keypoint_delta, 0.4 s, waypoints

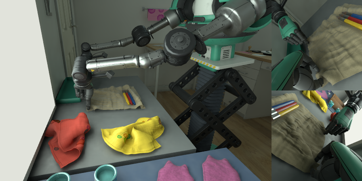R -241 347 823, -5 100 -1, 22 0 -98, 9, tips 15 30 124, 15 63 126, 6 44 74, -10 41 66, -21 39 59. L -200 349 648, -5 100 -1, 22 0 -97, 9, tips 15 -29 124, 15 -64 125, 7 -43 72, -10 -40 66, -22 -39 58. Base. Camera 1089, 1 39 92, 100 -2 0

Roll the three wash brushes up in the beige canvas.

R497501506499499508503499491t500492500i500508500m500499500l500500499 L502501494504501483497501517t501513500i500486500m500500501r500500499l501500502 B500500500
